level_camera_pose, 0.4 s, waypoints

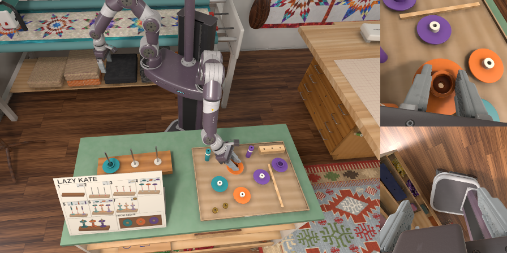R -480 990 1184, 0 100 0, 13 0 99, 94. L 251 1070 565, 65 71 -26, -36 -1 -93, 35. Base. Camera 2021, 2 80 59, 100 -2 0
R380748546500600500513500599094 L563768391565571474464499407035 B500500500

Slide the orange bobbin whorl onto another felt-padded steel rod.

L526749387546571446425499434025
